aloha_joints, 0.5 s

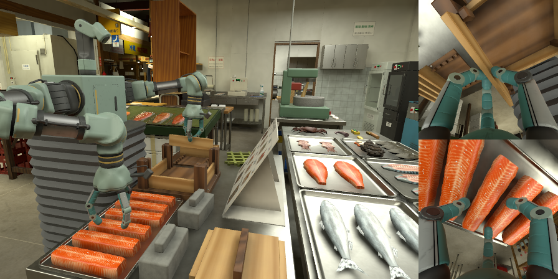R joints 103 74 -117 126 -122 91 -65, 360 -367 60, 0 1 -100, 0 -100 -1, 70, tips 0 -44 147, 37 21 147, -37 21 147. L joints 99 36 -91 115 -112 108 -45, 416 125 169, -7 -4 -100, -1 -100 4, 4, tips 0 14 146, 5 -7 143, -6 -7 143. Torso joints 326. Base. Camera 742 -902 427, -23 94 -24, 97 24 1
[1.730, 0.622, -1.592, 2.013, -1.947, 1.880, -0.790, 0.03, 0.000, 0.014, 0.146, 0.005, -0.007, 0.143, -0.006, -0.007, 0.143, 1.798, 1.291, -2.036, 2.199, -2.136, 1.586, -1.134, 0.49, 0.000, -0.044, 0.147, 0.037, 0.021, 0.147, -0.037, 0.021, 0.147, 0.326, 0.000, 0.000, 0.000]

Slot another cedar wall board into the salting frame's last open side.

[1.643, 0.636, -1.629, 2.098, -2.076, 1.793, -0.681, 0.05, 0.000, -0.007, 0.133, -0.012, 0.007, 0.128, 0.012, 0.007, 0.128, 1.798, 1.290, -2.036, 2.197, -2.135, 1.585, -1.135, 0.49, 0.000, -0.044, 0.147, 0.037, 0.022, 0.147, -0.037, 0.022, 0.147, 0.326, 0.000, 0.000, 0.000]
